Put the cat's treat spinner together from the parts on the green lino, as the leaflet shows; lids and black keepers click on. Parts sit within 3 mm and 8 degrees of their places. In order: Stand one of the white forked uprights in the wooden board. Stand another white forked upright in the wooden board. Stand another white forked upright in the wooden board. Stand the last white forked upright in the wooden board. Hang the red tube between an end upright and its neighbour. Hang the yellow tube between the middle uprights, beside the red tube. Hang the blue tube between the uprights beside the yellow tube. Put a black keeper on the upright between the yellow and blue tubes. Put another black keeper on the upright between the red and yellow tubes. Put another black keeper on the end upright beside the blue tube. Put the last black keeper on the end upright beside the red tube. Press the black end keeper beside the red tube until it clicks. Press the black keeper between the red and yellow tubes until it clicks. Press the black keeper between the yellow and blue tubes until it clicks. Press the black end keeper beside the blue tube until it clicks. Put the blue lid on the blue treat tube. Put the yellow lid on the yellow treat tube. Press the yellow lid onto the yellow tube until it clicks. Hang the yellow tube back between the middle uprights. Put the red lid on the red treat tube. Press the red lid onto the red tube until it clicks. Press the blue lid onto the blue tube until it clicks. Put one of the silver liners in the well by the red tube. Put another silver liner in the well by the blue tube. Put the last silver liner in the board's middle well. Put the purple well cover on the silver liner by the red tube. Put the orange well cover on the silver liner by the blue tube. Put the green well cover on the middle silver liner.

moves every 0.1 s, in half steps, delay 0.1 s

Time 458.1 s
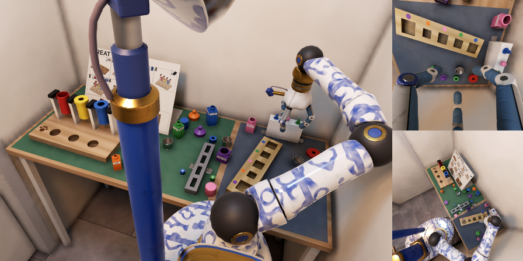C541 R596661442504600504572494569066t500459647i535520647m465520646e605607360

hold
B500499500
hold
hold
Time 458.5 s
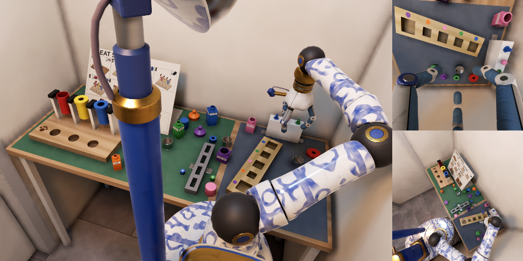C541 R596661441504600504572494569066t500459647i535520647m465520646e605607359

hold
hold
hold
hold
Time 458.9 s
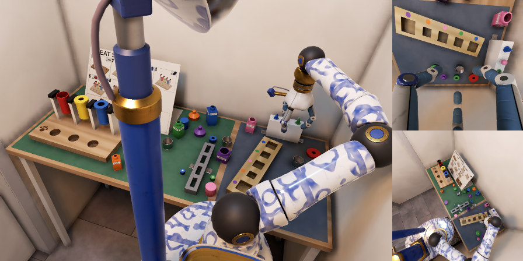C541 R596661441504600504572494569066t500459647i535520647m465520646e606607359

hold
hold
hold
hold
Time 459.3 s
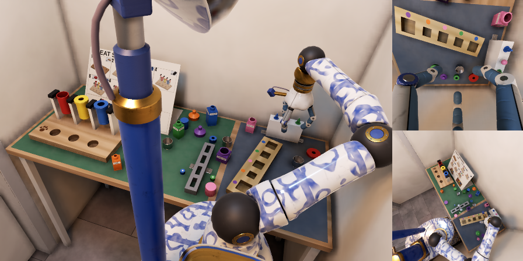C541 R596661441504600504572494569066t500459647i535520647m465520646e606607359

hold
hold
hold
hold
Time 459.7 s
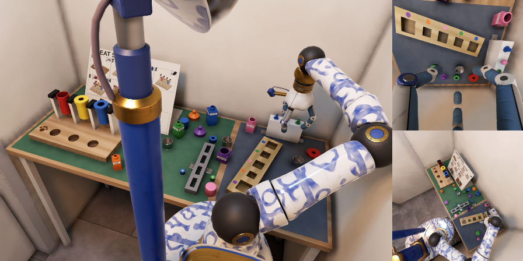C541 R596661441504600504572494569066t500459647i535520647m465520646e606607359

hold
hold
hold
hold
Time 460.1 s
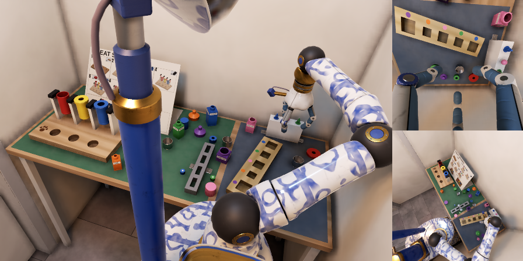C541 R596661441504600504572494569066t500459647i535520647m465520646e606607359

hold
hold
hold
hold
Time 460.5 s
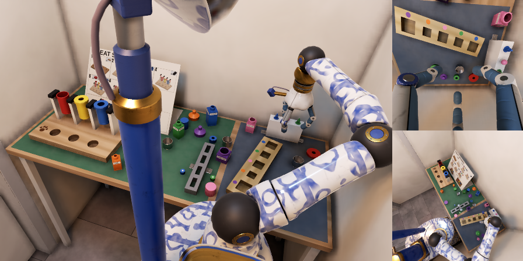C541 R596661441504600504572494569066t500459647i535520647m465520646e606607359

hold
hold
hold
R502500502
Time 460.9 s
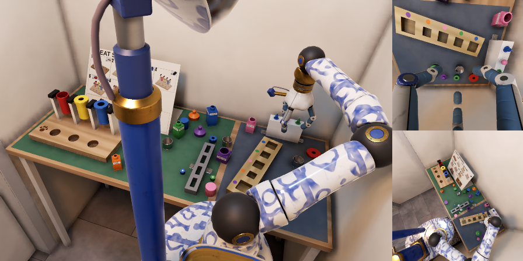C541 R596661441504600504572494569066t500459647i535520647m465520646e606607359

R513508504500496500500
R528520509500492500500
R550538518498482500500
R565552525498472502500
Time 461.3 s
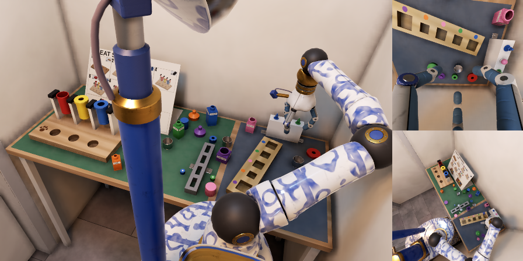C541 R602665443504600504568495574066t500459647i535520647m465520646e607610361

R578564529498462502500e508536525
R586568529498456500500e504536532
R589570531498452500500e497532539
R589572533498452500500e490532548
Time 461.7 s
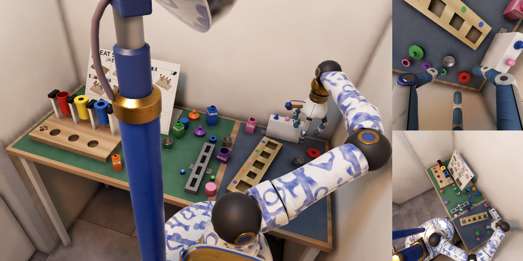C541 R619679449500600502543499590066t500459647i535520647m465520646e608618368

R587568533500456498500e489540555
R581566532500462498500e482542560
R563560523500474498500e483536552
R541548515499486496500
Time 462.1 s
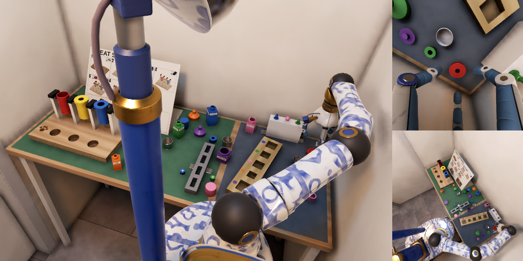C541 R633692454499600500519500598066t500459647i535520647m465520646e605625377

R521530506501494496500
R509512505502498498500
hold
R498500500
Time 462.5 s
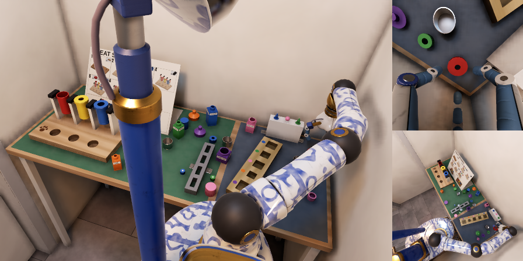C541 R638697455500600500515500599066t500459647i535520647m465520646e604629382

hold
hold
R500500500
hold
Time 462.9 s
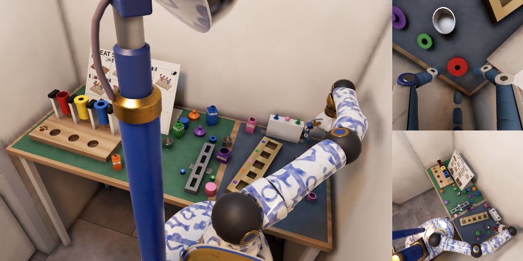C541 R637698455500600500515500599066t500459647i535520647m465520646e604629382

hold
hold
R498518498e500498502
R498538498e500502502
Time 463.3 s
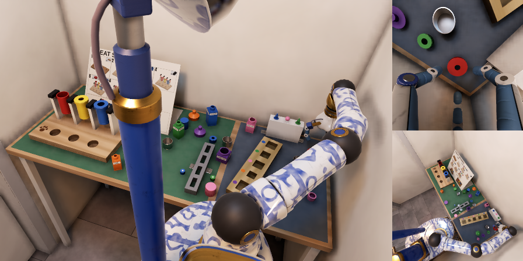C541 R637699455500600500515500599066t500459647i535520647m465520646e604629382

R498550498
R498552498
R500542498
R502528500
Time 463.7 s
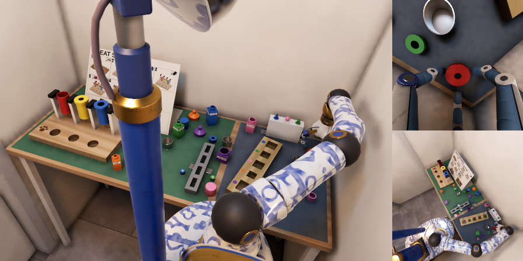C541 R637709455500600500515500599066t500459647i535520647m465520646e604633382

R500514500
hold
hold
hold
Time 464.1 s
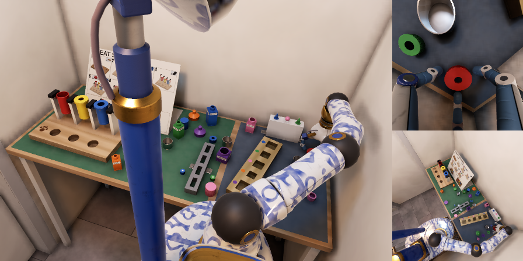C541 R637711455500600500515500599066t500459647i535521647m465520646e604633382

R500502500
R500504500
hold
hold
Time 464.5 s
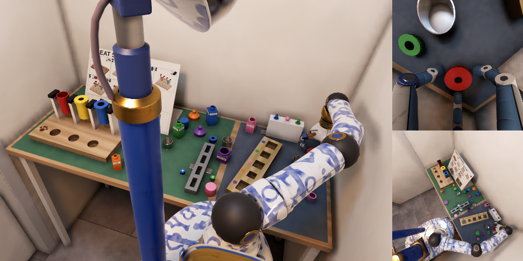C541 R637711455500600500515500599066t500459647i535521647m465520646e604634382

hold
Rt500501500i500499500
Rt500506500i495497500m505497500
Rt500511500i491494500m509495500
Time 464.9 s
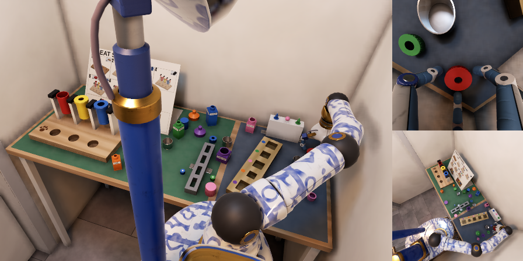C541 R637711455500600500515500599066t500459647i535521647m465520646e604634382

Rt500504499i495497499m504498499
Rt500507498i491495497m508495498
Rt500506498i492495497m507496498
Rt500507499
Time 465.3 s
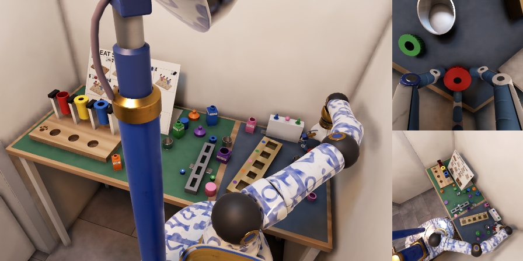C541 R637711455500600500515500599051t500466646i529516645m471516646e604634382

hold
hold
hold
hold
